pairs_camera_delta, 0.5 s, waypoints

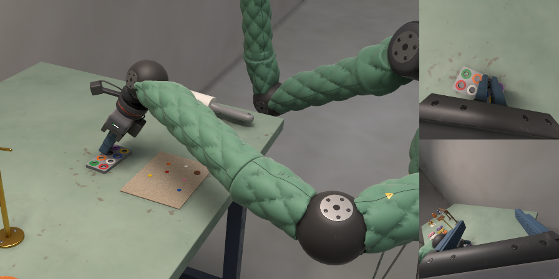R -83 -460 1427, -93 29 -22, -31 -34 89, 110. L -236 16 1273, -51 67 54, 27 -47 84, 9. Camera 683, 5 -87 -50

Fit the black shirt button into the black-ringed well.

R: position x=+0 y=+0 z=+0 rotation rx=+0.0 ry=-0.1 rz=+0.1 | L: position x=+0 y=+0 z=+0 rotation rx=-0.4 ry=-0.2 rz=+0.3 grip=+9
